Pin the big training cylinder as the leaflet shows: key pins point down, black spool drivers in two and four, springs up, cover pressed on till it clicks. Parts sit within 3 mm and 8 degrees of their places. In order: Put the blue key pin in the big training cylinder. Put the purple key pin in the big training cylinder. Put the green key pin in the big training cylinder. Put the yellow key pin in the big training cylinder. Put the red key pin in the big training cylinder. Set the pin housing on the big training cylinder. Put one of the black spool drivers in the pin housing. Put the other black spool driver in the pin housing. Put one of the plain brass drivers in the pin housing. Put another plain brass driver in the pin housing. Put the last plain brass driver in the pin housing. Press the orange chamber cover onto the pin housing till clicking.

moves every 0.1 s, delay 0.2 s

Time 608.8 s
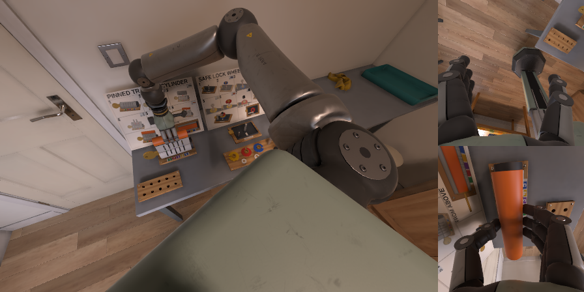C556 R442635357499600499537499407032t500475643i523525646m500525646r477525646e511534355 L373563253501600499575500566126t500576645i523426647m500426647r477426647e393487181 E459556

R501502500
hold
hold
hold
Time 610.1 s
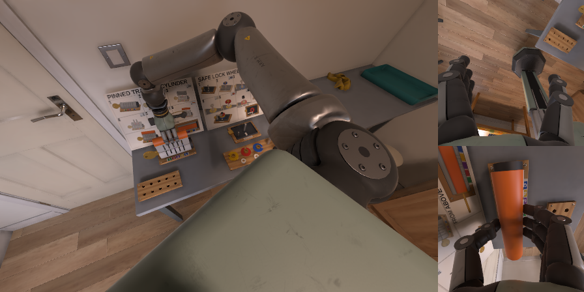C555 R441636358499600498537499407032t500475643i523525646m500525646r477525646e509536356 L373564254501600499575500566126t500576645i523426647m500426647r477426647e392487183 E459556

R501513499
R501509499t500531486i500482495m500481495r500481495e500500500
R501505499t500511497i500494499m500493499r500493499
R501502499t500499500i500500501m500500501r500500501
R501501499i500501500m500501500r500501500
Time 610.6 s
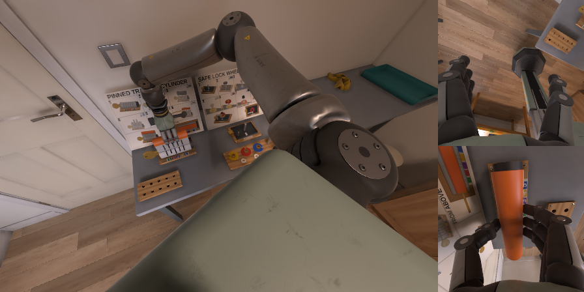C555 R441636358499600498537498407033t500475643i523526646m500526646r477526646e510535355 L373564254501600499575500566126t500576645i523426647m500426647r477426647e392487182 E459556

hold
Rt500500499m500500499r500500499
Rt500498500i500502500m500502500r500502500
Rt500492501i500507500m500507500r500507500
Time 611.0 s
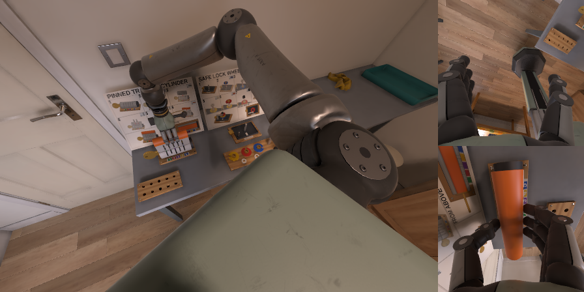C556 R442636357499600498537499407037t500473644i523528646m500528646r477528647e511534355 L373563253501600499575500566126t500576645i523426647m500426647r477426647e393487181 E459556

R501498499t500495501i500503500m500503500r500503500
R501487499t500494501i500504500m500504500r500504500
R503474499t500497501i500501500m500501500r500501500
R513464496t500494500i500505500m500505500r500505500
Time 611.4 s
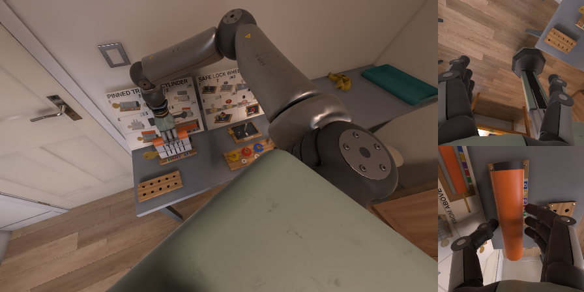C556 R442635357499600498537499407046t500468644i523532646m500532646r477532647e511533355 L373563253501600499575500566126t500576645i523426647m500426647r477426647e393487181 E459556

R525461492t500492500i500508500m500507500r500507500
R536468488t500489500i500510500m500510500r500510500e535476503
R545477485t500488500i500511500m500511500r500511500e540475501
R549482483t500488500i500512500m500512500r500512500e544482501
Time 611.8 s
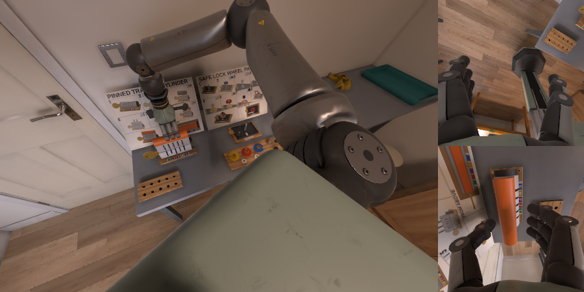C556 R449620355498600499538500407058t500461645i523538646m500537646r477537647e523524356 L373563253501600499575500566126t500576645i523426647m500426647r477426647e393487181 E459556

R548483483t500488500i500512500m500512500r500512500
R541485486t500490500i500509500m500509500r500509500e537493499
R532489490e528488495
R517494494e513490496
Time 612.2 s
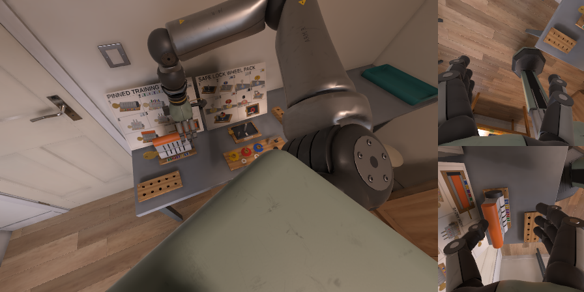C556 R469612348498600499538500407086t500448645i523552647m500552647r477552647e542518356 L373563253501600499575500566126t500576645i523426647m500426647r477426647e392487181 E459556

hold
Rm500501500r500501500
hold
R501499499
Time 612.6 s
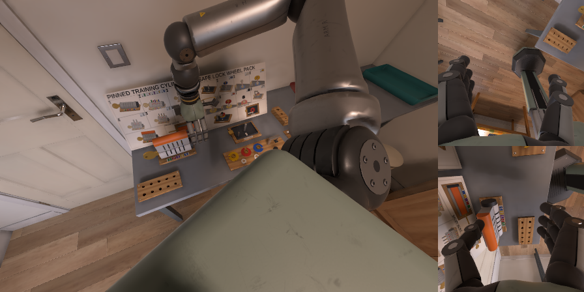C555 R475610346499600499538499407093t500444645i523555646m500555647r477555647e545515355 L373564253501600499575500566126t500576645i523426647m500426647r477426647e392487181 E459556

hold
hold
R501499499
R501499499
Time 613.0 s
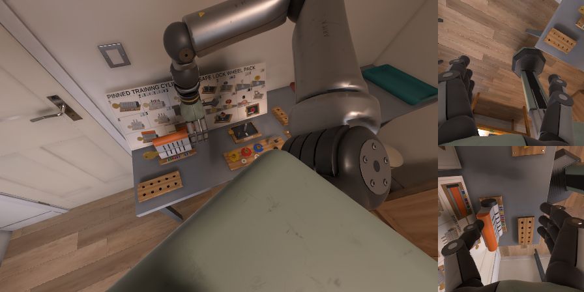C556 R475610346499600499538499407094t500443645i523555646m500555647r477555647e546515355 L373564253501600499575500566126t500576645i523426647m500426647r477426647e392487181 E459556

hold
hold
hold
hold
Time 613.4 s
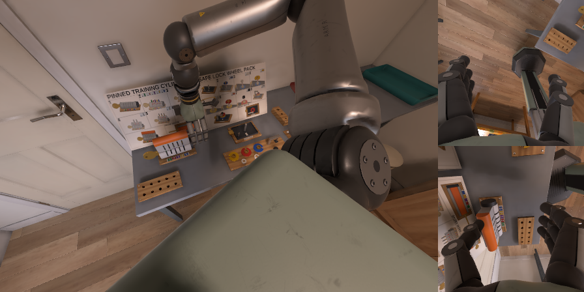C556 R475610346499600499538499407094t500443645i523555646m500555647r477555647e546515355 L373564253501600499575500566126t500576645i523426647m500426647r477426647e392487181 E459556

hold
hold
hold
hold
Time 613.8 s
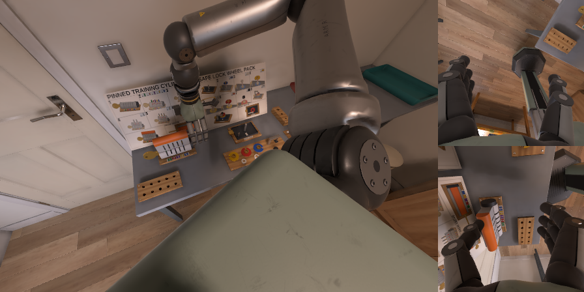C556 R475610346499600499538499407094t500443645i523555646m500555647r477555647e546515355 L373564253501600499575500566126t500576645i523426647m500426647r477426647e392487181 E459556

done
